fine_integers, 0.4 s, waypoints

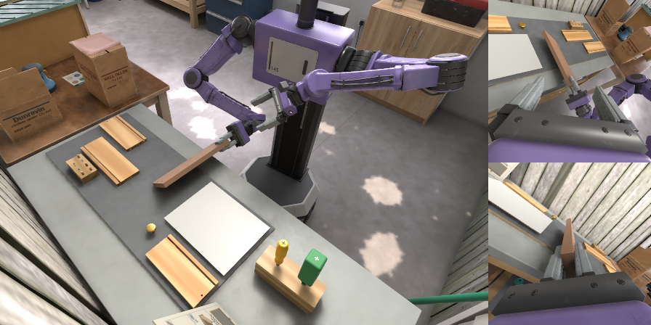R 451 -99 838, 98 -18 0, -11 -65 75, 22. L 411 31 1023, 43 -68 -60, -69 -67 27, 94. Base. Camera 1093 387 1624, -58 -34 -74, -54 84 4
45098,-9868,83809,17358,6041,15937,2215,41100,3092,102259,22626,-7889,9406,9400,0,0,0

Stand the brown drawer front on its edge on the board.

46273,-9053,85559,18993,3448,18116,0,41082,3099,102271,22625,-7891,9407,9400,1,0,0
